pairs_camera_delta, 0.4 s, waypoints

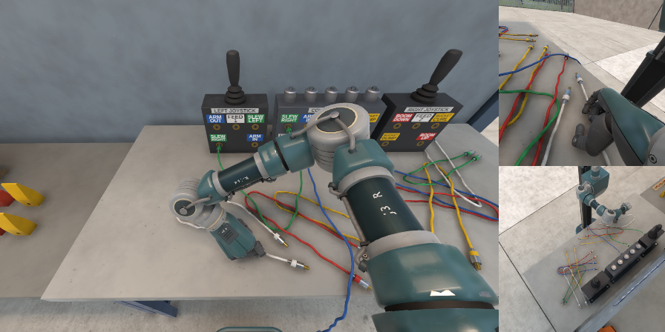R 14 198 530, 37 39 84, 58 61 -54, 11, tips 17 28 106, 18 66 108, 7 44 74, -10 40 66, -21 39 60. Base. Head 0 47. Camera 522, 0 -68 -73

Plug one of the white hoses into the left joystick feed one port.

position x=+3 y=-8 z=-10 rotation rx=-0.1 ry=+0.3 rz=+0.4 grip=+1 thumb thumb_x=+0 thumb_y=+0 thumb_z=+0 index index_x=+0 index_y=+1 index_z=+0 middle middle_x=+0 middle_y=+0 middle_z=+0 ring ring_x=+0 ring_y=+0 ring_z=+0 little little_x=+0 little_y=+0 little_z=+0 | base forward=+0 left=+0 turn_left=+0.0
